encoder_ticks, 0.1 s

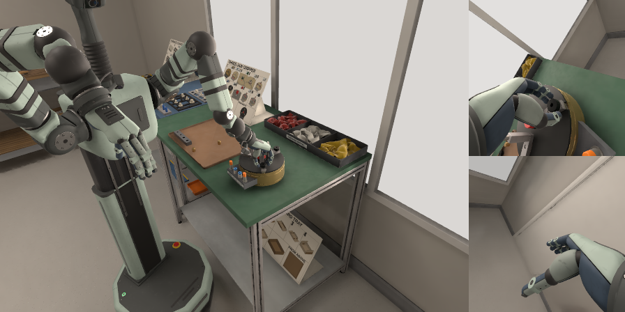R joints 168 24 26 92 45 -35 -29, 525 -250 458, 0 0 -100, 100 0 0, 81, tips 13 -10 103, 18 89 104, 3 89 105, -11 90 102. L joints 132 -1 6 118 36 6 58, 473 293 110, 0 0 -100, -55 -83 0, 28, tips 13 -19 104, 20 -59 105, 5 -59 105, -8 -34 55. Torso joints 800. Base. Camera 979 -505 762, -53 65 -54, 80 59 -7
3961,2325,2344,3099,2556,1648,1719,81,13,-10,103,18,89,104,3,89,105,-11,90,102,3544,2035,2120,3393,2456,2118,2712,28,13,-19,104,20,-59,105,5,-59,105,-8,-34,55,800,0,0,2048

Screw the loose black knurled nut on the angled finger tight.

3962,2325,2344,3099,2556,1648,1719,81,13,-10,103,18,89,104,3,89,105,-11,90,102,3550,2047,2109,3411,2433,2162,2670,20,13,-23,104,20,-54,105,5,-54,105,-8,-34,55,800,0,0,2048
